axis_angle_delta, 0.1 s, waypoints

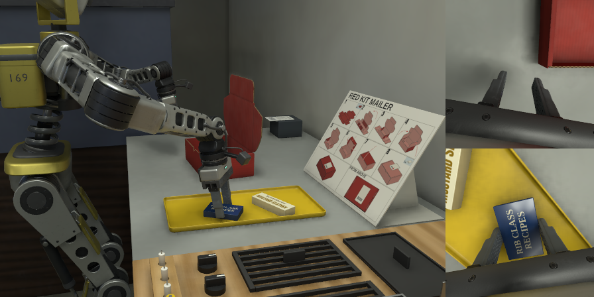R 404 -373 22, 14 -10 -98, -58 -82 -1, 57. L 401 176 114, 23 -4 -97, -21 -98 0, 42. Base. Camera 106 -1294 465, 29 91 -28, 95 -31 -1

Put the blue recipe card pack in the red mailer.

right position: 0.0 0.0 1.0; rotation: 0.01 -0.08 1.00 0.8; gripper: 5.3
left position: 0.0 0.0 0.0; rotation: -0.57 -0.77 0.27 0.3
base: 0.0 0.0 0.0
